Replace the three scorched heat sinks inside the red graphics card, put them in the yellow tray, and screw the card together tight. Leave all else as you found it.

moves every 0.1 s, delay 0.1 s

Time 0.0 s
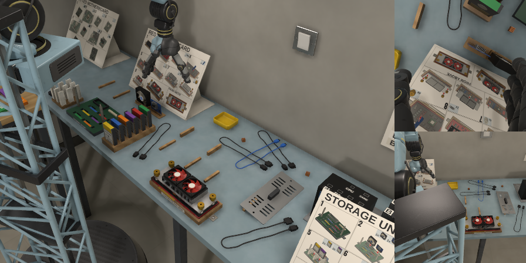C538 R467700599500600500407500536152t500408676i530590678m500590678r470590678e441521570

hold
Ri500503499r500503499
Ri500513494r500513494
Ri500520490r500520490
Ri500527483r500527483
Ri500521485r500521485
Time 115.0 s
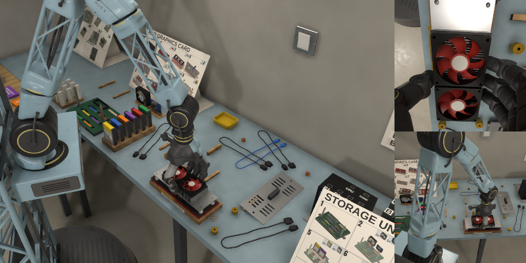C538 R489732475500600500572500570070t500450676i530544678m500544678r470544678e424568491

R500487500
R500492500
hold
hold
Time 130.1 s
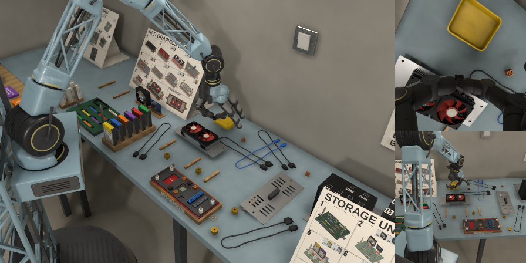C538 R518729565508599511595496470006t500483658i530605671m500512660r470605671e429583534

R514517541503513499500e515519516
R511514534502511499500e511516514
R507510524502507499500
R504505513501504499500
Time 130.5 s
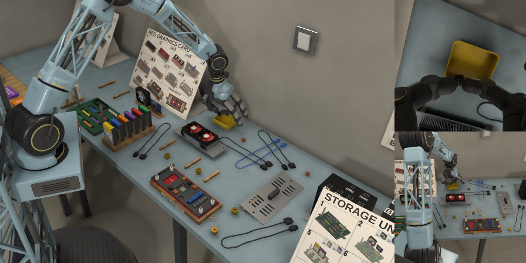C538 R524737583510599512588497452006t500483658i530605671m500512660r470605671e435592542

hold
R500501501501500499500
hold
hold
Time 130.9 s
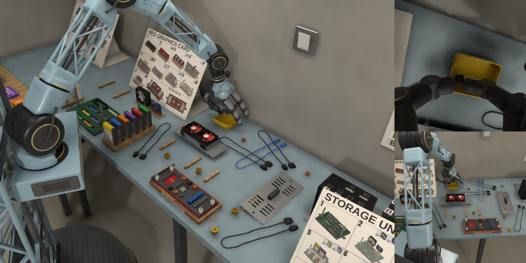C538 R525738587512598513586496449006t500483658i530605671m500512660r470605671e436594543

R503505502
R505510504
R505513504
R503511503t500502499m500497499
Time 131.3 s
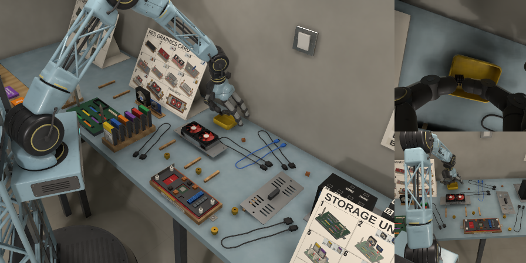C538 R526740587512598513586496449006t500483658i530605671m500512660r470605671e437595544

R501506501t500501500m500499500
Rt500499500m500501500
hold
R500497499t500498500m500502500
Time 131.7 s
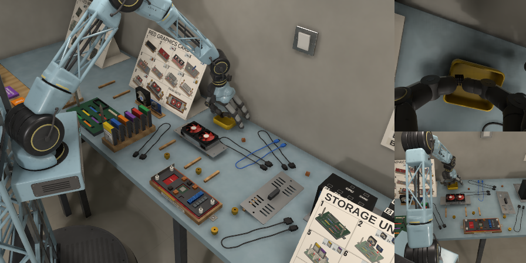C538 R527743588512598513586496449007t500482658i530605671m500513660r470605671e439597545

R500491498t500496500i500509495m500505500r500509495
R499485494499498500500t500494500i500512492m500508500r500513491
R495487479498494501500t500496500i500513490r500514490
R493494462496488501500i500511492r500510492
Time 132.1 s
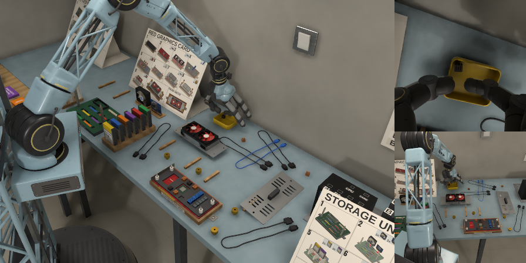C538 R527739586512599512587496451017t500478658i530614665m500519660r470615665e437594542

R501499451495484501500r500507494
R511501449494481501500i500504497
R527502454493480502500
R537502461493480501500i500501499r500501499
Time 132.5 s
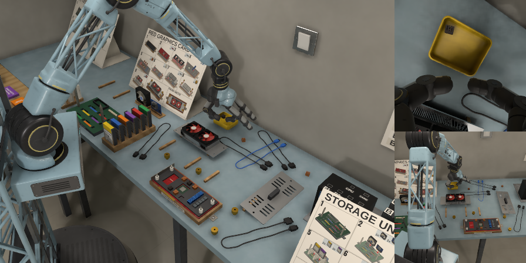C538 R528739566508599507596494474021t500477658i530624658m500521660r470624658e443592532

R542501467494482500500
R537502472495484500500
R525505481497490499500
R513509490498495499500
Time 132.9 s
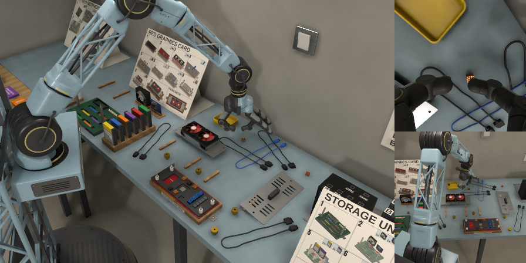C538 R543739554506600502600494498021t500477658i530624657m500521660r470624657e452597528

R504506497499498499500
hold
hold
R500500500
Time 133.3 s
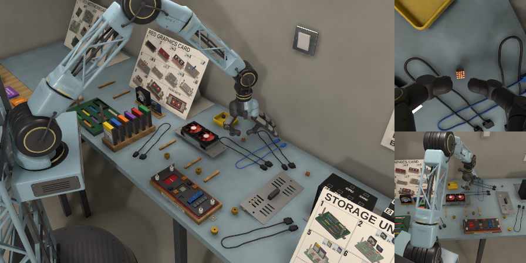C538 R546742551507600501600493503021t500477658i530624657m500521660r470624657e454599528

R500501500
R501507500
R502512500
R502514500
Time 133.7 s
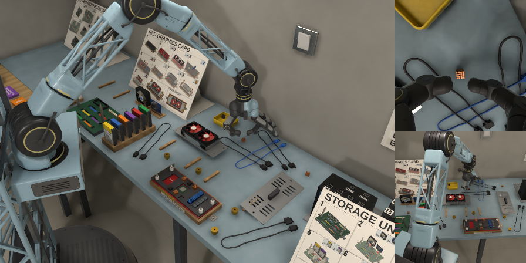C538 R547743551507600500600493503021t500477658i530624657m500521660r470624657e455600528

R502512500t500502500m500498500
R501507500t500505500m500495500
Rm500495500
Rt500505500m500495500
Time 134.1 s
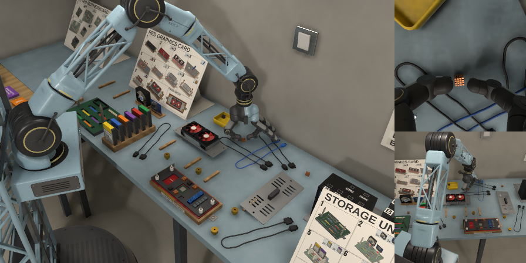C538 R547748551507600500600493503016t500479658i530624657m500518660r470624657e457603529

Rm500495500
Rt500504500m500495500
Rt500504499m500495499
Rt500500499m500498499
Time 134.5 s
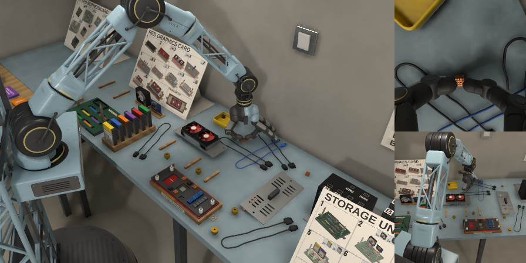C538 R547748551507600500600493503008t500483659i530624657m500514661r470624657e457603529

Rt500501498i500495504m500496497r500495504
Ri500493506r500493506
Rt500503499i500492506m500495498r500492506
R500497500t500503499i500492506r500492506
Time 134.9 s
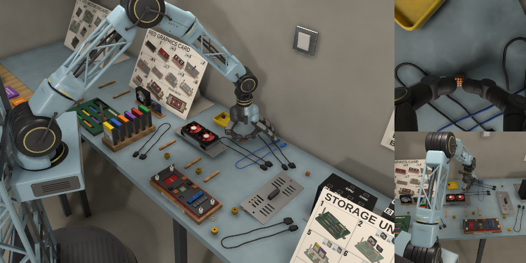C538 R547748551507600500600493503007t500483658i530619661m500513660r470619661e457603529

R499493499i500492506r500492506
R498488497500498500500i500492505m500496498r500494504
R495486492500494500500t500503498i500493504r500493505
R487486482500487500500
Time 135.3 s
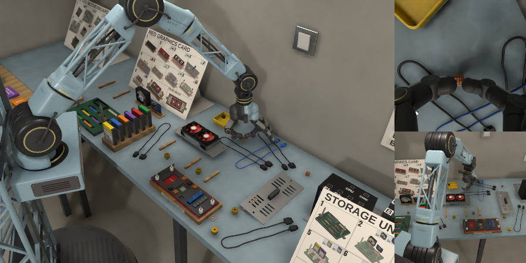C538 R547744550507600501600493505006t500483658i530609669m500512660r470610668e455599526

R479487471500480500500
R473486462500474500500i500499501r500498501
R471485459500472501500
R469486457500474501500
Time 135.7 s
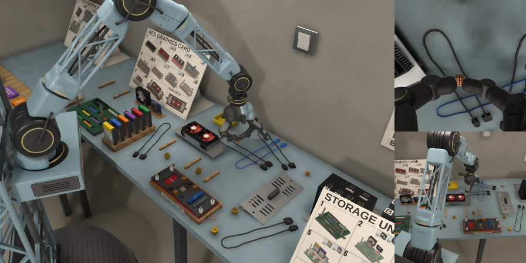C538 R537739537507600503593492536006t500483658i530606670m500512660r470606671e450588512

R469489457500477501500
R469492456500482501500e482480469
R469494456499486501500e481482473
R469496457499490501500e482484474
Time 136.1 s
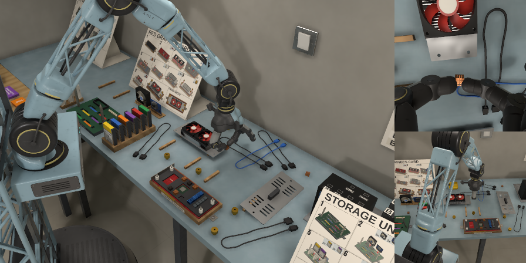C538 R524734519506600505577492563006t500483658i530606671m500512660r470606671e442579497

R469497456500494501500
R469499456500497501500
R469500456
R468501457
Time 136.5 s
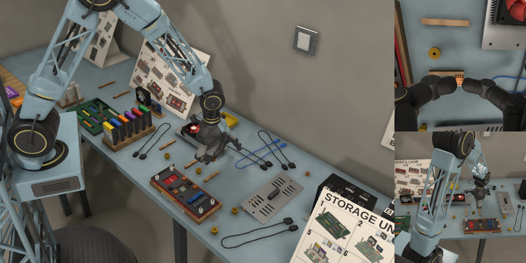C538 R511733500505600506571492570006t500483658i530606671m500513660r470606671e434573486

R468501456
R468502456
R469502457
R471501459
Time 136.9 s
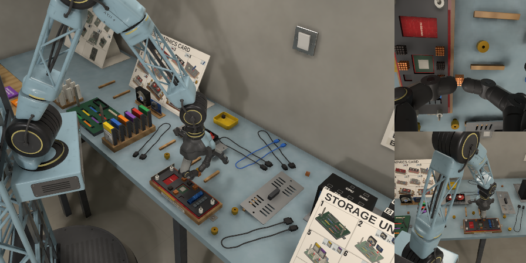C538 R499734484505600506571492570006t500483658i530606671m500513660r470606671e429569479

R474501463
R480504473
R487508483
R494512491
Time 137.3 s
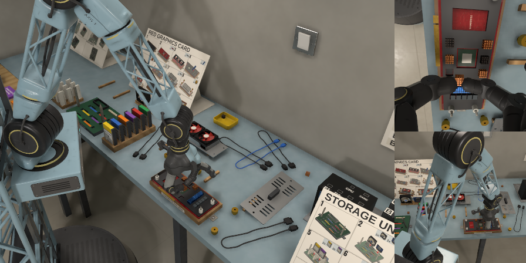C538 R487735468505600506571492570006t500483658i530606671m500513660r470606671e423567471

R498513497
R500508500
hold
hold
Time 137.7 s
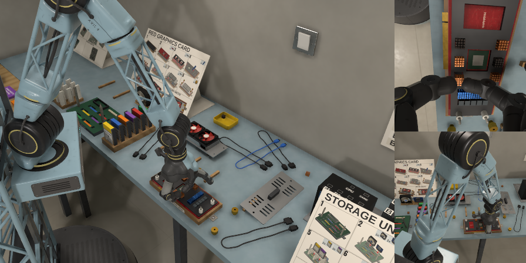C538 R486739467505600505572493569006t500483658i530606671m500513660r470606671e427569470

hold
R499502500
R498503500
R499504500
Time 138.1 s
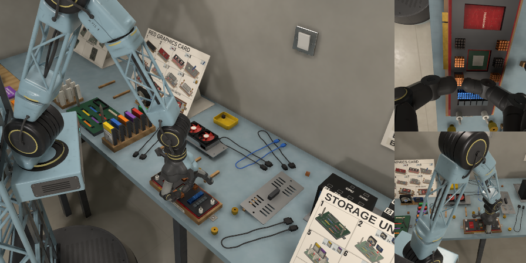C538 R486740466505600505572493569006t500483658i530606671m500513660r470606671e427569470

R500503500
R500503500
R500503500
R500500500
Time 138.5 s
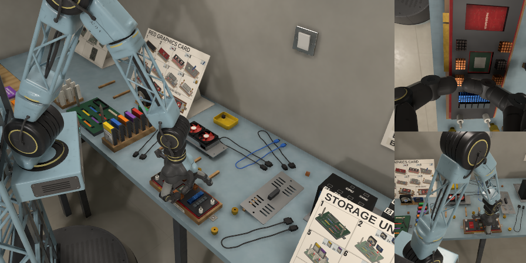C538 R486741466505600505572493569007t500483658i530606671m500513660r470606671e428570470

hold
hold
hold
hold
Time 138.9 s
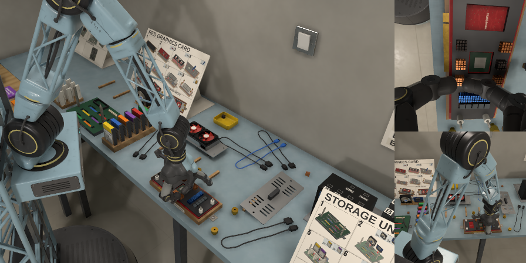C538 R486741466505600505572493569007t500483658i530606671m500513660r470606671e428570470

hold
R500500500
R500501500t500501500m500496498
Rm500499499
R500500500t500499500m500501500
R500499500
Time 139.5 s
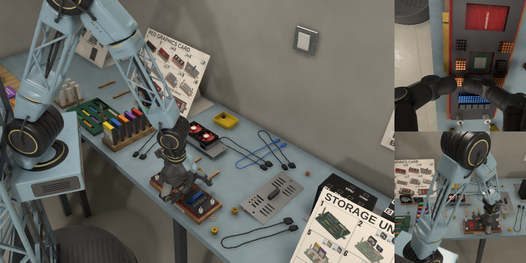C538 R486741466505600505572493569007t500483658i530606671m500513660r470606671e428570470

R500498500m500502500
R501494503t500496500i500508495m500505500r500509495
R503490507t500494500i500513491m500507500r500513491
R507490517i500514490r500513490
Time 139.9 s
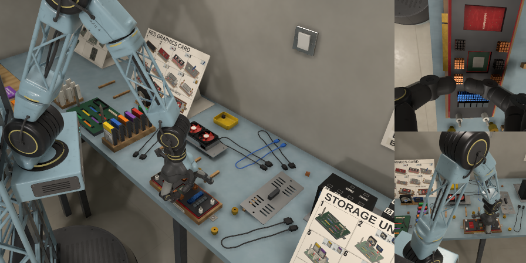C538 R486739467505600505572493569012t500481658i530610668m500516660r470612667e427569470

R511493527i500511492r500508493
R513495532499499500500i500507495r500508493
R512495531r500508493
R508501521i500501499
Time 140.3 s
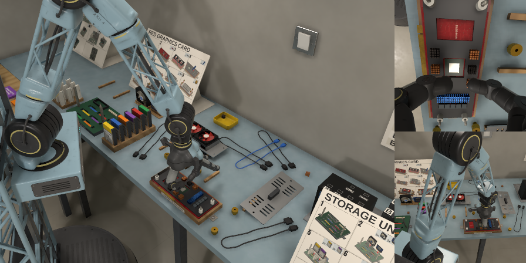C538 R492736480505600504571494570021t500477658i530623658m500521660r470619662e427568478

R504507510i500502498r500503497
R502506503r500503497
hold
Rr500506494
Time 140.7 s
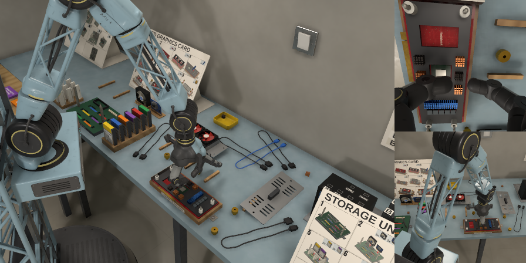C538 R493738483505600504571494570021t500476658i530623659m500521660r470618663e429570479

hold
R500501500
R500504500
R501508499501501500500
R501510499
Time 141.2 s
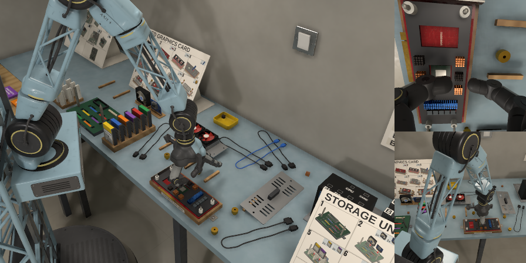C538 R493739483505600504571493570021t500476658i530623659m500521660r470619662e430570479

R500508500t500502500i500502498m500498500
R499505501t500505500m500495500
R500501500t500505500m500495500
Rt500504500m500495500
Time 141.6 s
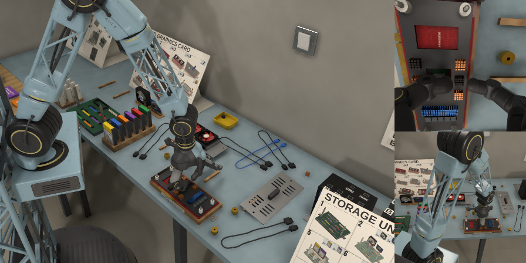C538 R493742483505600505572493569016t500479658i530622659m500518660r470619662e433572478

Rt500504500m500495500
Rm500495500
Rt500504500m500495500
Rt500500499m500498499
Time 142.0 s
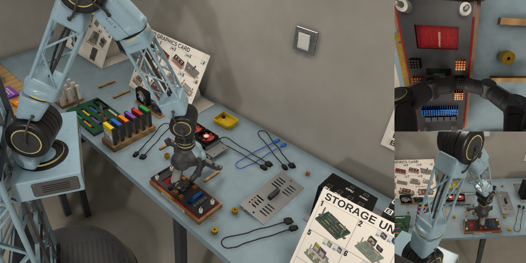C538 R493742483505600505572493569007t500483658i530622660m500513661r470619662e433572478

Rt500501498i500500499m500496497r500503497
Ri500497503r500500499
Rt500503499i500496503m500495498r500498501
R500497500i500497503r500499501
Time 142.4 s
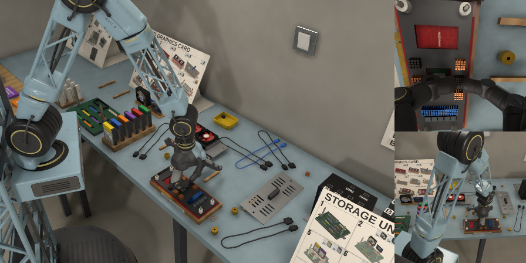C538 R493742483505600505572493569007t500482658i530618663m500512660r470615665e433572478

R500493501t500503499i500496503r500501499
R501489504500498500500i500496503r500502499
R504487509500496500500
R510487522500490500500i500501499r500498502
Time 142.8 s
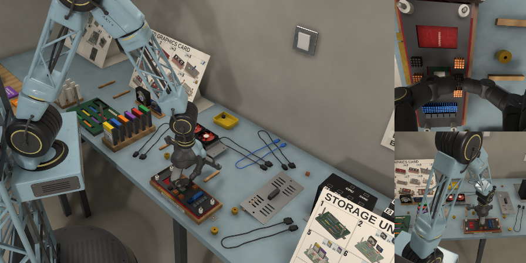C538 R493739484505600505570493571006t500482658i530611668m500512661r470614666e429570479

R515488536500483500500
R519488545499479500500r500499500
R521487549499478500500
R521486550500477500500
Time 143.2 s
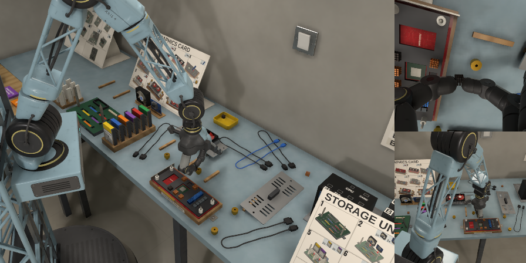C538 R500733499504600505550494586006t500482658i530609669m500512661r470610669e430570484

R521486550500477501500
R522487550500477501500
R522488550500477500500
R521490551500476500500
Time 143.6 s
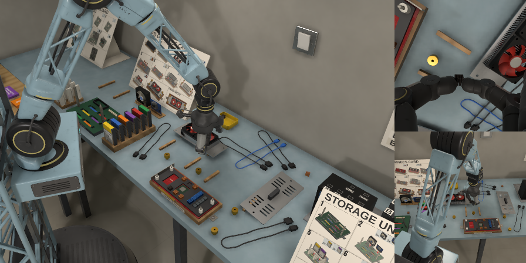C538 R509727521500600506518494598006t500482658i530609669m500512661r470608670e436574490

R522492551500476499500
R522497552500477499500
R522502551500477500500
R521507551500476500500
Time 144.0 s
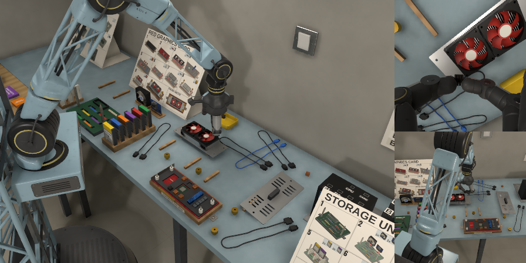C538 R518725543499600505483495598006t500482658i530609669m500512661r470608670e445581496

R522511550500477499500
R521515550500478499500
R520519549500478499500
R518520544500480499500
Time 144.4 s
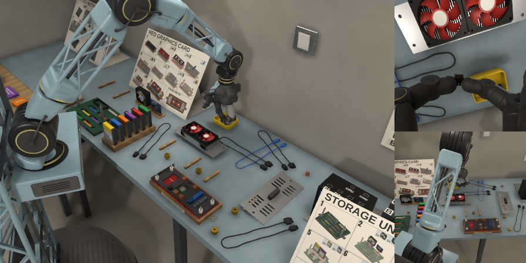C538 R527730564497600503451496587006t500482658i530609669m500512661r470608670e458593505

R516518538501483499500
R512514528501487499500
R508510517500491499500
R503504509
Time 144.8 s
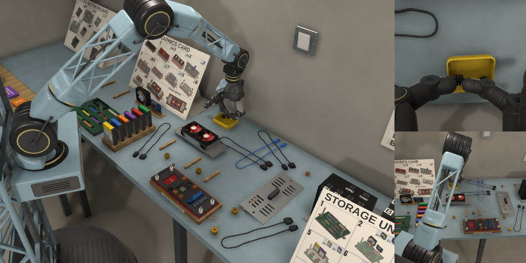C538 R533737577496600502433496574006t500482658i530609669m500512661r470608670e465602511

hold
R500499500501500499500
hold
hold
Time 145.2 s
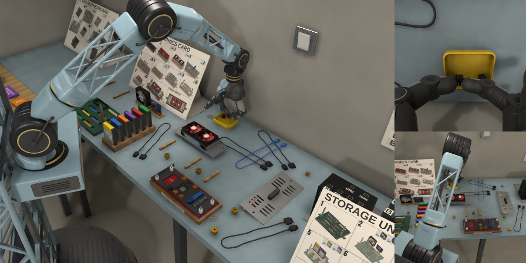C538 R534738580497600503430496572006t500482658i530609669m500512661r470608670e466604512

R501506498e501502503
R501511496
R501513496
R501511497i500503498m500497498r500505497
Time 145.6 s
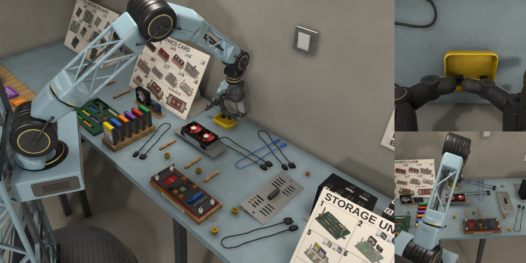C538 R534740579498600503430496572006t500482658i530609669m500512661r470608670e466604513

R500507498t500501499i500501499m500499499r500502499
R500502500t500499500i500501500m500501500r500499500
Ri500499500r500498501
R500498500t500498500m500501500r500498501
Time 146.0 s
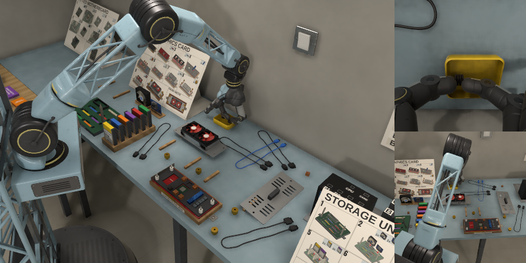C538 R534743579498600503430496572007t500482658i530611668m500513660r470608670e467606513

R500492499t500496500i500506496m500505500r500507496
R503486496t500493500i500507495m500508500r500512491
R513487485500499501500t500495500i500514489r500514490
R523493473500497501500t500498500i500510493r500510492
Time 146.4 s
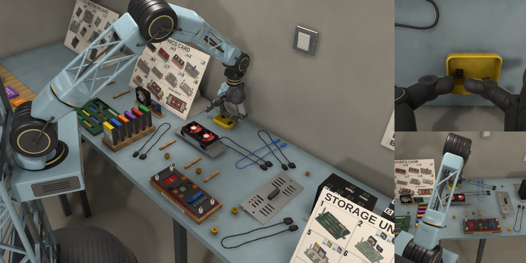C538 R535739577498600503430496571018t500477658i530610669m500518661r470616665e467604511

R531498464500496501500i500509493r500506495
R534499461501496500500i500505496
R536501460501496500500i500507494r500502498
R536501459500496500500
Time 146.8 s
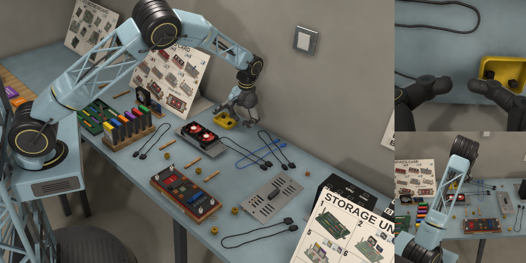C538 R549738562496600503426495567021t500476658i530620662m500521661r470623658e472608501

R536501459500496500500i500504496
R536501459500496500500
R536500458500496500500
R536500459500496500500
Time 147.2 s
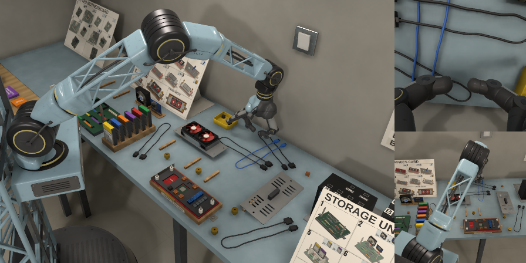C538 R564739545495600504422494563021t500476658i530624657m500521661r470624657e479615491

R536501460500496500500
R536501459500496500500
R535501460500496500500
R535501459500496500500
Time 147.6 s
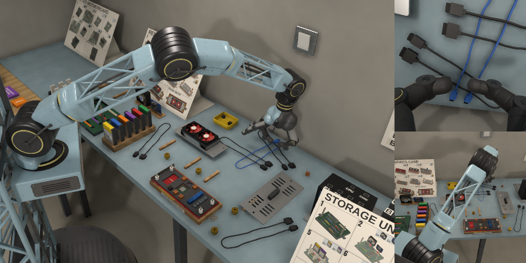C538 R579739527494600504418493557021t500477658i530624657m500521661r470624657e485625484

R536501460500496500500
R536501460500496500500
R532501463500496499500
R527502468499497499500
